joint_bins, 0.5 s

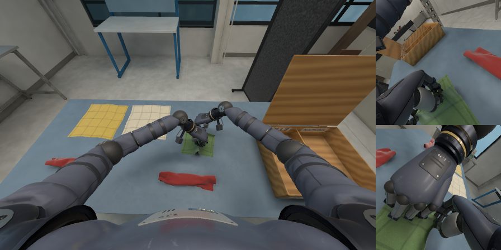R joints 46 27 -61 73 79 -58 -50, 550 -77 70, 0 0 -100, 19 98 0, 1, tips 16 42 121, 21 58 124, 4 58 124, -13 55 122, -28 56 109. L joints 44 14 -68 79 74 -64 -52, 449 -63 71, 0 0 -100, 20 98 0, 0, tips 16 -42 122, 21 -57 125, 4 -57 124, -12 -53 122, -27 -55 109. Torso joints 833. Base. Head 0 54. Camera 123 0 715, 58 0 -81, 0 -100 0

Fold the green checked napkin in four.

134 132 130 140 127 120 140 0 128 128 128 128 128 128 128 128 128 128 128 128 128 128 128 132 133 132 144 128 122 140 0 128 128 128 128 128 128 128 128 128 128 128 128 128 129 128 128 128 128 128 128 128
